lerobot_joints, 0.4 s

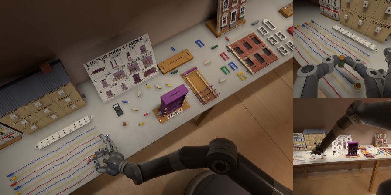R joints -8 70 36 81 32 -38 47, 814 430 130, 80 38 -46, 45 -89 4, 11, tips 0 -19 176, 30 106 171, 0 15 178, -30 106 171. Torso joints 843. Base. Camera 530 342 1300, 28 -26 -92, -68 -74 0
{"j1.pos": -8.0, "j2.pos": 69.5, "j3.pos": 35.6, "j4.pos": 81.3, "j5.pos": 32.1, "j6.pos": -38.4, "j7.pos": 46.9, "grip.pos": 7, "thumb_x.pos": 0.0, "thumb_y.pos": -18.6, "thumb_z.pos": 175.8, "index_x.pos": 30.3, "index_y.pos": 105.6, "index_z.pos": 170.5, "middle_x.pos": 0.0, "middle_y.pos": 15.2, "middle_z.pos": 178.0, "ring_x.pos": -30.3, "ring_y.pos": 105.9, "ring_z.pos": 170.6, "t1.pos": 842.8, "forward.pos": 0.0, "left.pos": 0.0, "turn_left.pos": 0.0}

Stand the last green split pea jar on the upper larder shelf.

{"j1.pos": -8.2, "j2.pos": 69.3, "j3.pos": 35.6, "j4.pos": 81.7, "j5.pos": 32.8, "j6.pos": -39.2, "j7.pos": 47.1, "grip.pos": 0, "thumb_x.pos": 0.0, "thumb_y.pos": -14.8, "thumb_z.pos": 174.6, "index_x.pos": 30.3, "index_y.pos": 105.3, "index_z.pos": 170.7, "middle_x.pos": 0.0, "middle_y.pos": 9.6, "middle_z.pos": 175.7, "ring_x.pos": -30.3, "ring_y.pos": 105.8, "ring_z.pos": 170.7, "t1.pos": 842.8, "forward.pos": -15.1, "left.pos": 0.0, "turn_left.pos": 0.0}
